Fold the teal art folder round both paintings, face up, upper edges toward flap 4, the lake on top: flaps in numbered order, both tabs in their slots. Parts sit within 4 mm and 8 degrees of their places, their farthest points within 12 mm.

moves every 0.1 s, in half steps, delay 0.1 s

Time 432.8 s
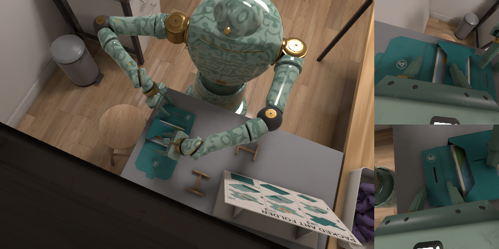C570 R485765365555578470464490407051e413715440 L474761324432568528537498593070e578713334

R498484496501500498500
R496480495
R496474492503500500500
R497470488503500500500
R495470484
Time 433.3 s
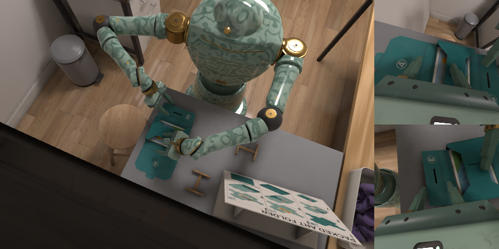C570 R485760364556578471464491407050e413715440 L474761324432568528537498593070e578713334

R493470480501500498500
R491470476501500498500
R490474473504502498500e499488477
R490480473
R487490473
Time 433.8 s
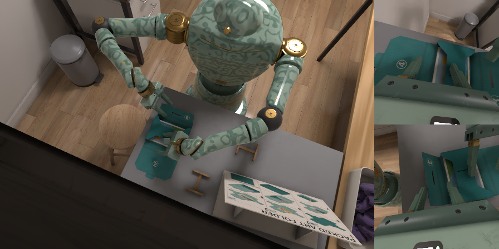C570 R483752359557578473464494407051e413713435 L474761324432568528537498593070e578713334

R483502473500500500500
R480512470
R481516469
R479512467
R479506465
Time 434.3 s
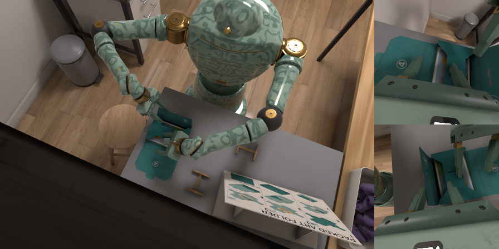C570 R478753350557578474464495407050e413713429 L474761324432568528537498593070e578713334

R484502468
R488504476
R491508481
R493512482
R493514485
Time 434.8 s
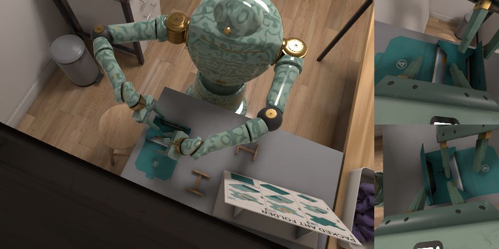C570 R475754344557578474464495407051e414713424 L474761324432568528537498593070e578713334

R494516488
R495516489
R496516492
R496514495
R498512496
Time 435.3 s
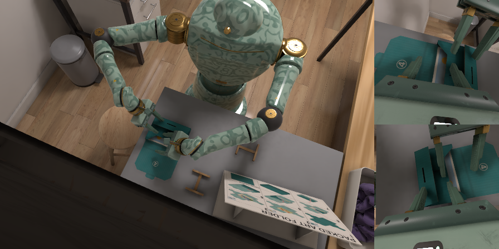C570 R474758341557578474464495407050e414715423 L474761324432568528537498593070e578713334

R500510500
R502508501
R500506503
R502504504
hold
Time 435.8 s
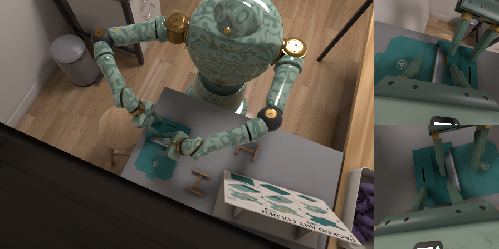C570 R474759341557578473464494407050e414715423 L474761324432568528537498593070e578713334

hold
hold
L500506500
L500498503
L511490513
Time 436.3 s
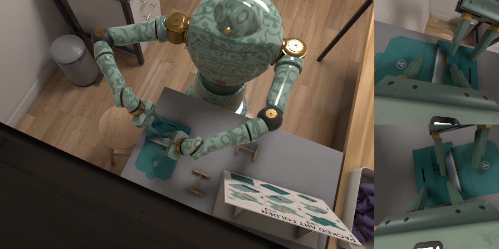C570 R474759341557578474464495407050e414715423 L474761324433569528537498593070e578712334

L523480527
L540480547
L553490563
L560496574
L560496577500500500500e558448495
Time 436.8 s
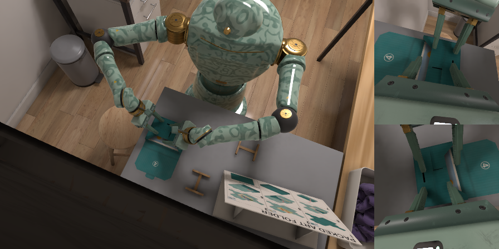C570 R474759341557578474464495407050e414715423 L485757337433569526536500593070e592704330

L560498574
L556500569
L544508555
L528514536
L514518518
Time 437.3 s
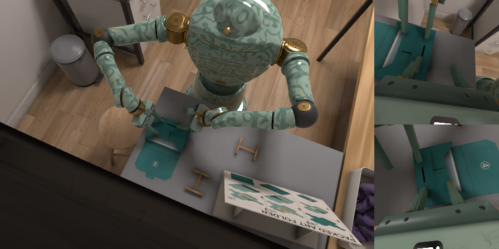C570 R474759341557578474464495407050e414715423 L497758353432569526536500593070e601692331

L505520506
L502518501
L502520501
R500496500
R501488498
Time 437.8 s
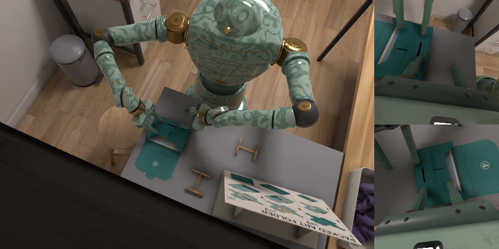C570 R474759342557578473464494407050e414715423 L498760353431568525537503593070e601693331

R498470486
R496454472501500498500
R492444447504500498500
R490442426e519472430
R489450410504500498500
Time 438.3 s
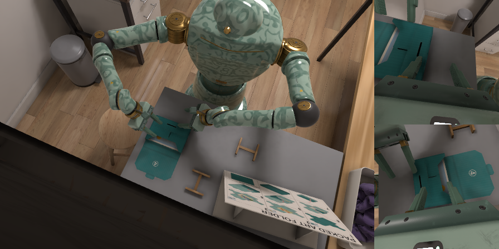C570 R473749333557578475464496407050e415713417 L498760353431568525537503593070e601693331

R487464403504500498500
R486490398505500496500
R484514397504500498500
R486540401504500498500
R486556408504502498500
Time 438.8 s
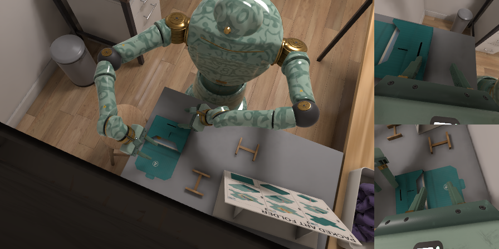C570 R470745307559578479465501406050e426708393 L498760353431568525537503593070e601692331

R488568422503502500500
R490570436502502501500
R492564460502502501500
R495556479
R496544492
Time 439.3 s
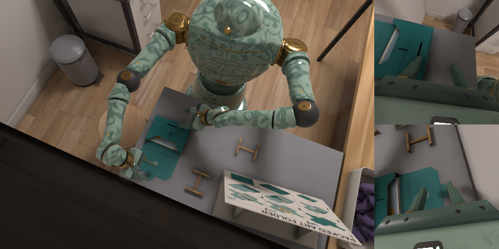C570 R468761291560578481464505407050e445715374 L498760353431568525537503593070e601692331

R498530496
R498518499
R498510499
hold
hold
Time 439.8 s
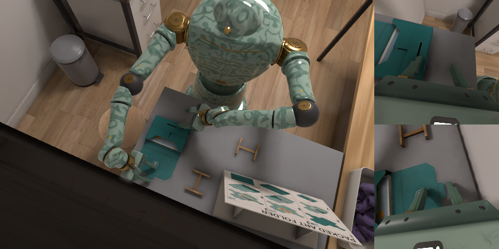C570 R468766290560578480464504407050e447718372 L498760353431568525537503593070e601693331

hold
R496504505
R497504508503498500500
R497504510
R500504510
R501504508
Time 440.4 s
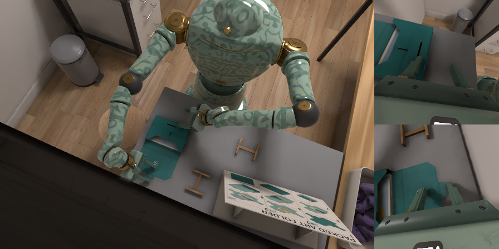C570 R468766291560578481465504406051e446718373 L498760353431568525537503593070e601693331

R501504506
hold
R500502503
hold
R500498503
R500490503
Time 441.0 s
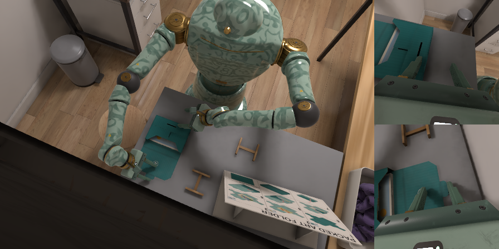C570 R468766292560578481465504406051e444718374 L498760353431568525537503593070e601693331

R499482502504500498500 L502518504
R498488496507500498500
R497498490507500498500
R498508493507500498500
R500514497
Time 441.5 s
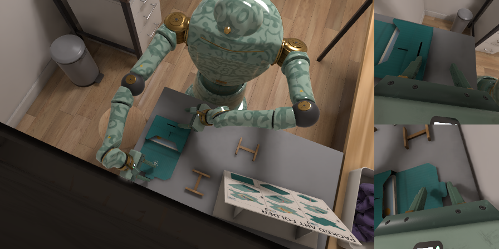C570 R467764291561578485465509407050e451717370 L498760353431568525537503593070e601693331

R500512500503500500500
hold
hold
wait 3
R498502499
hold
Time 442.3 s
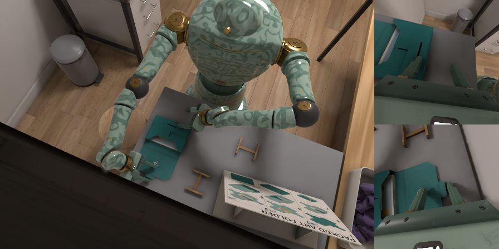C570 R467766291561578486465510407050e453718369 L498760353431568525537503593070e601693331

hold
R502502504
R506500509501502498500
R506500509498502499500
hold
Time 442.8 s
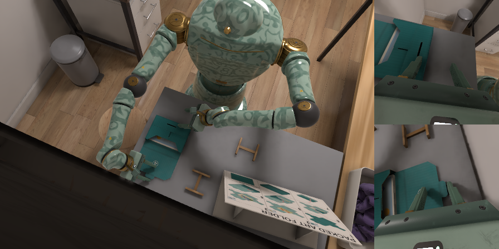C570 R468766292562577485464511407051e448718372 L498760353431568525537503593070e601693331

R502500504493500502500
R502502504489500505500
R501502506488498503500
R501500506489498505500
R502500504489500505500
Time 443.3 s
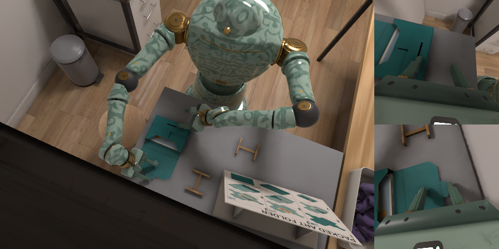C570 R468766293559578479464502407051e441718377 L498760353431568525537503593070e601693331

R502500504490500503500
R502498504492498501500
R502498504493498502500
R504496505495500504500
R502496507499500502500
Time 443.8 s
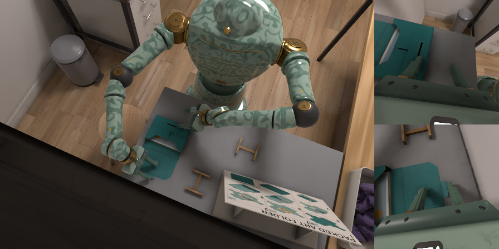C570 R468765293556577471464491407051e435719382 L498760353431568525537503593070e601693331

R503494510507500498500
R505494511515500493500
R506494512516500492500
R507498515515500493500
R507502515511500495500
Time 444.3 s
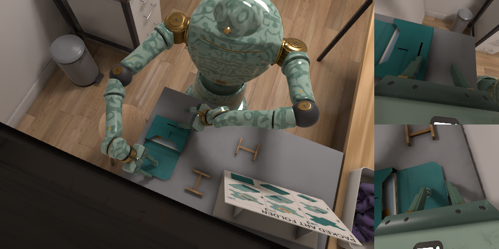C570 R469763296559577477464500407051e436717381 L498760353431568525537503593070e601693331

R508508516508498496500
R507510515
R505510511
R504508508503500500500
R504502505
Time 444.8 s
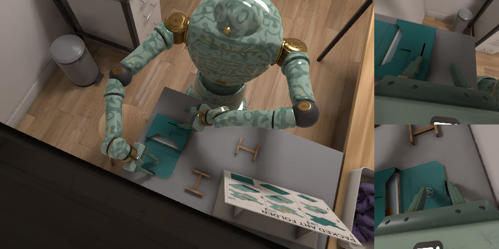C570 R470765299560577480464505407051e435718382 L498760353431568525537503593070e601693331

R501498498
R498492493
R495492486
R491496481
R491502481
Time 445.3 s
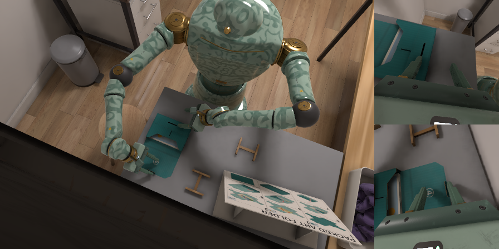C570 R470764297560577481464506407050e438717379 L498760353431568525537503593070e601693331

R493508482
R497512490497500500500
R500514497
R498510499500500500500
hold
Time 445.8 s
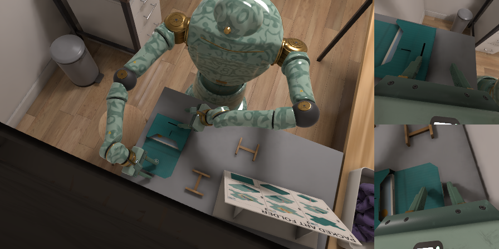C570 R469766294560577480464504407050e441719377 L498760353431568525537503593070e601693331

hold
hold
R503504510499502502500
R506504519499504502500
R505504521
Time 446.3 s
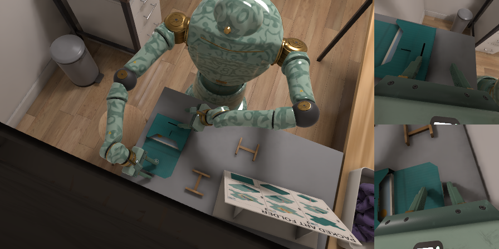C570 R469766295560578479463504407051e437719380 L498760353431568525537503593070e601693331

R502504514
R502504507
R502504504
R502502504
hold
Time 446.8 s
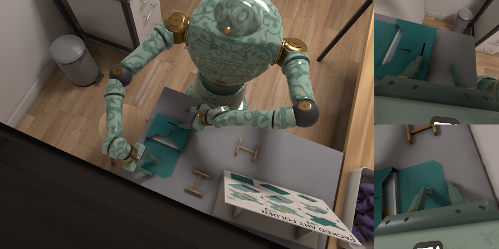C570 R470766298559578478462503407051e435719382 L498760353431568525537503593070e601693331

R500500503
R500496503
R502488501504500498500
R502482501507500498500
R500488497507500498500
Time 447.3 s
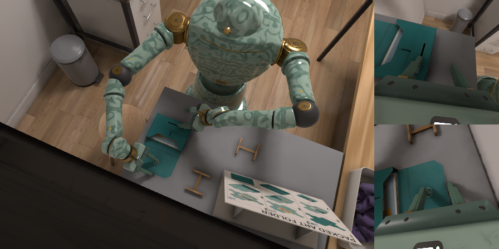C570 R470765298560578479462505408051e436718382 L498760353431568525537503593070e601693331

R497498490507498498500
R497508490507498498500
R501512496504500498500
R500510500
R497504500501500498500
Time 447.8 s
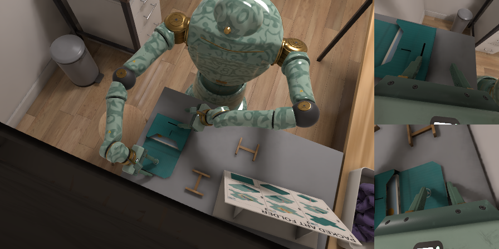C570 R469765297561577484463510408050e439718378 L498760353431568525537503593070e601693331

hold
hold
R502500501
R504500505500502503500
R504500505
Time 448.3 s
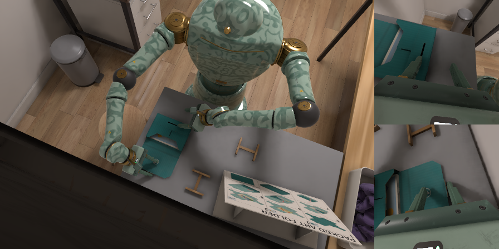C570 R470765297561577484463510408050e439718379 L498760353431568525537503593070e601693331

R502500504500500500500
R502496501
R502492501
R500484503
R500478503500500500500
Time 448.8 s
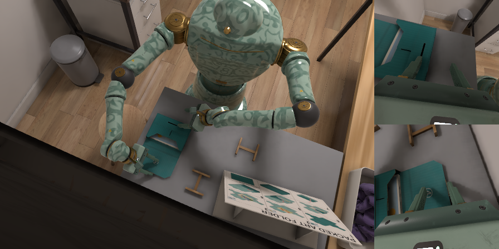C570 R470764298561578484462510408051e438717380 L498760353431568525537503593070e601693331

R502472504
R502466507497500500500
R505460511
R508454516e483472520
R511452523499500502500
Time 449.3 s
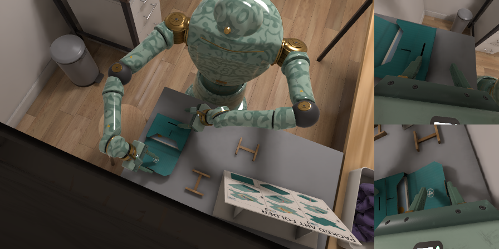C570 R471755300560578482462508408050e434712383 L498760353431568525537503593070e601693331

R513450527497500500500
R514452532497500500500
R516456539
R520460544497498500500
R520466547
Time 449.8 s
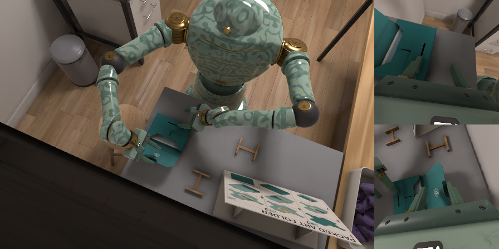C570 R474743307559578480462506408051e429707390 L498760353431568525537503593070e601693331

R521476550
R521490550500500500500
R518514540
R513534529
R509548524
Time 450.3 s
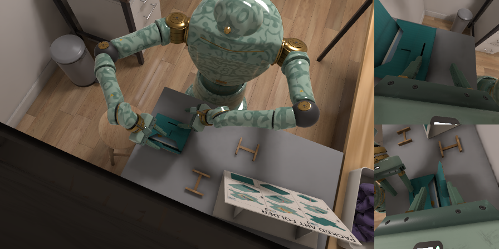C570 R479740321559578479462504408050e422708401 L498760353431568525537503593070e601693331

R511546525
R514530535
R518512543500500500500
R518504540
R514504532499500502500
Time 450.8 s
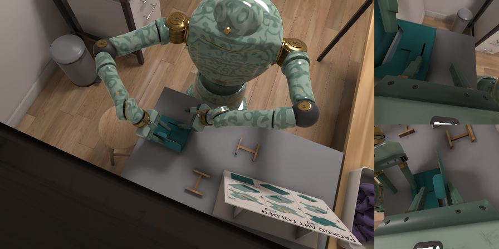C570 R483748330559578479462504408050e418711407 L498760353431568525537503593070e601693331

R510506527497500500500
R510508527497498500500e492496521
R509510524496498502500
R509510522496500502500
R509512519497500500500
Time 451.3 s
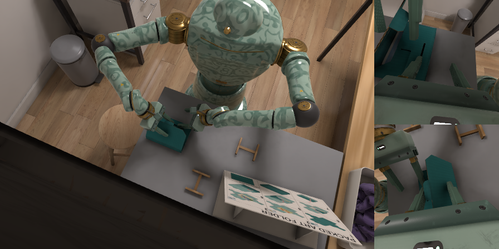C570 R486750337558578477462501407051e417711412 L498760353431568525537503593070e601693331

R506512512497500500500
R504508505499500502500
hold
R500500500
hold
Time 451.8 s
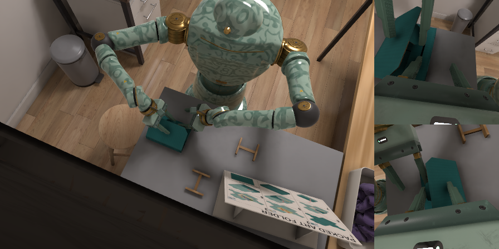C570 R487752339557578475462498408051e416712415 L498760353431568525537503593070e601693331

hold
L502518504
L502518507
L503518510
L505518511
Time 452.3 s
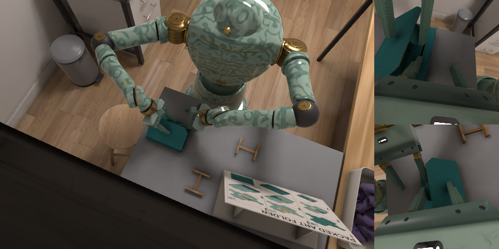C570 R487752340557578475462498407050e416711414 L498760354431568525537503593070e601692331

L506518512
L506518512
hold
L502518507
hold
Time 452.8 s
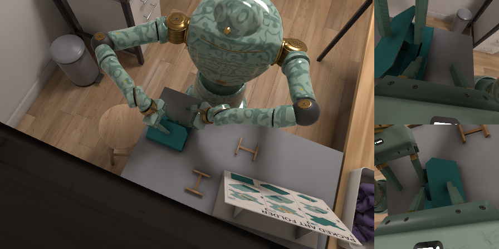C570 R487752340557578475462498407050e416711414 L499760355431567525537503593070e601690332

hold
hold
R494506505498500499500
R488512509496498499500
R490516507494498501500
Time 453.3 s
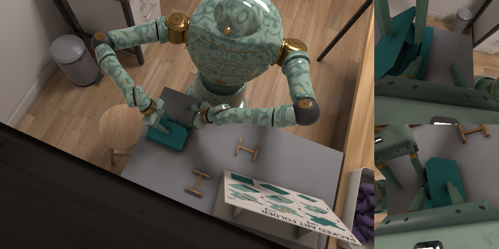C570 R486752340558577474463496407051e415712417 L499760356431568525537503593070e601690332

R496520502493500502500 L502518504
R500520500492500504500
R502518501492500504500
R500514500
R498510499499500502500
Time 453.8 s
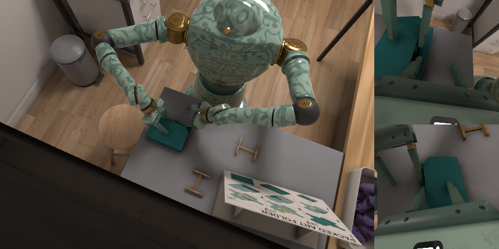C570 R485757341556577469463489408050e415714419 L499760356431568525537503593070e601690332

R498508499
R498508499501500498500
R498508499505500496500
R500506497510500497500
R500506497512500497500
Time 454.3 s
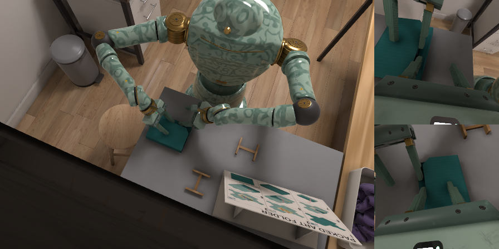C570 R485758341556577470463492408052e415714418 L499760356431568525537503593070e601690332

R500506497511500495500
R500508497511500495500
R500508497512500497500
R500508500511500495500
R500506500508500496500
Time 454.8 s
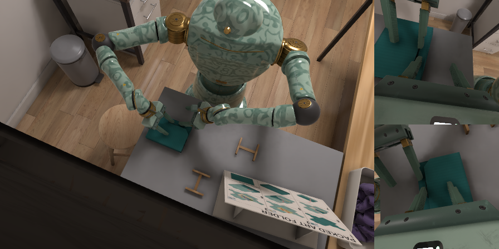C570 R485759341559577477463501407050e415715416 L499760356431568525537503593070e601690332

R500504500507500498500
hold
hold
R501500498 L500512503
R498492499 L500504503
R497476500 L502490501
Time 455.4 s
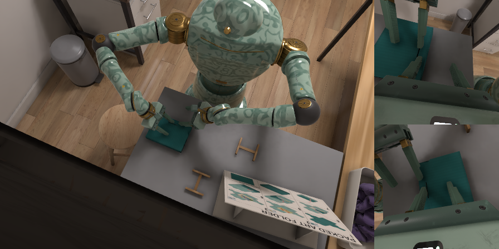C570 R485759341560577479463503407050e416715415 L499760356431568525537503593070e601690332

R493458502 L504472501
R488442506 L511448498
R481432509500500500540 L519436494
R478426509500500500540 L524428491
R478426509500500500540 L527424490500500500540
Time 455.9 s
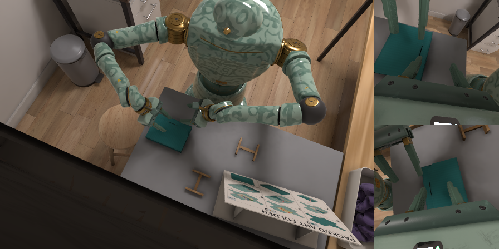C570 R482745342560577479463503407079e415710418 L502749355433569526536500593070e608686333

R478428509500500500519e499474512 L529424491
R478434509e500472510 L526428492
R485448507 L520446493
R491466506 L514466495
R496484502 L507484498
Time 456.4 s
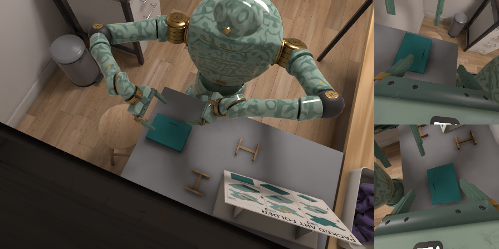C570 R476728343559578479463503407110e415704420 L508731352432569526536500593110e617681336

hold
hold
hold
hold
hold
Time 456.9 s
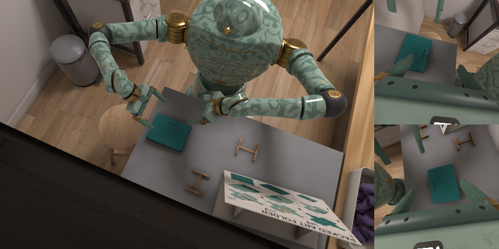C570 R476727344559578479463504407110e415704420 L509730352432569526536500593110e617681336

hold
hold
hold
hold
hold
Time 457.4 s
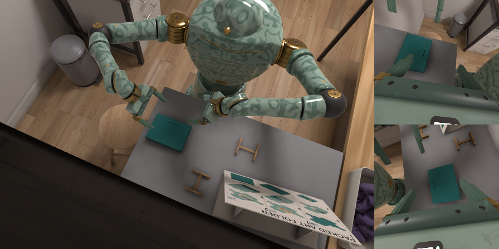C570 R476727344559578479463504407110e415704420 L509730352432569526536500593110e617681336

done
